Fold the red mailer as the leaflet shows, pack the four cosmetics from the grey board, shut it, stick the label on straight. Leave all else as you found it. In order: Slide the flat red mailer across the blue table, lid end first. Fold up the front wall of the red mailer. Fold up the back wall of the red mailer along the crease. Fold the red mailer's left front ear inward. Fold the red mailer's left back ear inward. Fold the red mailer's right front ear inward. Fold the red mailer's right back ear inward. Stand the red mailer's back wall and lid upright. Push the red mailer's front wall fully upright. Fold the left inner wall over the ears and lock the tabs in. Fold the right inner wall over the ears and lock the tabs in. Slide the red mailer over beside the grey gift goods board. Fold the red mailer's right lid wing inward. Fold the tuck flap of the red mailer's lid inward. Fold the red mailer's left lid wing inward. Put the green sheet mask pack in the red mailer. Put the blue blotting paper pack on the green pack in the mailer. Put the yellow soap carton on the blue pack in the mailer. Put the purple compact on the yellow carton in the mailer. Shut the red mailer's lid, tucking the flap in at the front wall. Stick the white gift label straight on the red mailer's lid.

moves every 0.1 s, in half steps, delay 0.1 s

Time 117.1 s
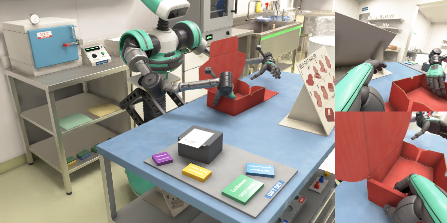C523 R554634586463587533564499576004t517540623i521559625m504558625r488556622l473557609e484606582 L617615632434552446466543583096t515532611i521375612m504374613r488374609l471380590e587623737

R500484500501508503500t500499500i500502500m500502500r500502500l500502500
R501474498497510497500t500499500i500502500m500502500r500502500l500503500 L501500498500500500500
R510452492483506484500t500499500i500503500m500503500r500503500l500503500 L500500500
R521432483470502469500t500494500i500506500m500506500r500507500l500507500
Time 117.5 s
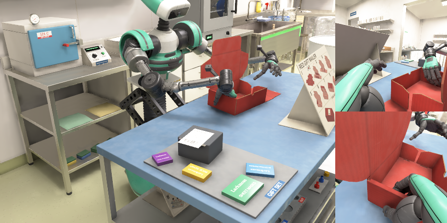C523 R555631585465588533568499573009t517537623i521561625m504560625r488558622l473559609e482606581 L618615633436557448473547584096t515532611i521375612m504374613r488374609l470379588e588622736

R532424484460494457500t499490500i500507500m500507500r500509500l500509500
R540434494460484453500t498492501i500504501l500508500
R554462527472462465500t498495501l500505500
R560498556486446483500t499498501
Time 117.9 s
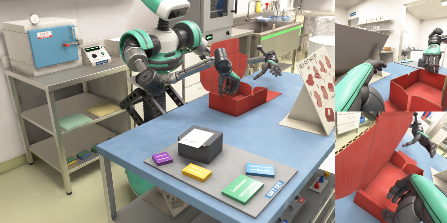C523 R561618582488599511566499575021t517530623i521567625m504566625r488565622l473567609e480601578 L618615633436557448473547584096t515532611i521375612m504374613r488374609l470379588e588622736

R548538553495454496500
R527568532498472499500t500499500
R508586512500488500500e499528511
R498586504
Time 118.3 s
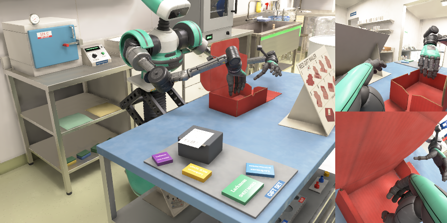C523 R572623591499600500538501593025t515527624i521567626m504567625r488567622l473570609e491601583 L618615633436556448473547584096t515532611i521375612m504374613r488374609l470379588e588622736

R496574500
R499556502
R500540500
R498536499
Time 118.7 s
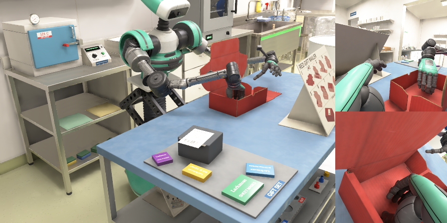C523 R572638591499600500536500593026t515526624i521567626m504567625r488567622l473570609e489606584 L618615633436557448473547584096t515532611i521375612m504374613r488374609l470379588e588622736

R499538497i500501500
Rt500502500
R499538497t500503500i501500500
R499538497t500508499i500497500m500499500
